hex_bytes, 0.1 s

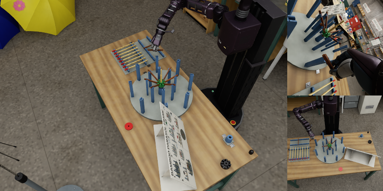R 20 1115 1200, -26 96 7, -31 -1 -95, 3, tips 13 32 105, 20 46 106, 5 47 105, -8 35 51, -18 34 46. Base. Camera 1310, -5 81 59, 100 6 0

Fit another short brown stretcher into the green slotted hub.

85A8BE78681F8338DCFFF800800800800800800800800800800800800800800800800800800
